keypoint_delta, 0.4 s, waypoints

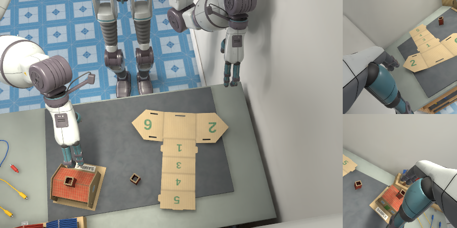R -258 1008 300, 0 100 0, 8 0 -100, 119, tips 21 -14 152, 30 130 154, 6 130 155. L 242 1094 620, 0 100 0, -8 0 100, 119, tips 21 13 152, 30 -130 154, 6 -130 154. Base. Camera 2147, 3 93 36, 100 -3 0

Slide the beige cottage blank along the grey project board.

R500500499500501500501501500 L500500499500500501500501501 B521433572
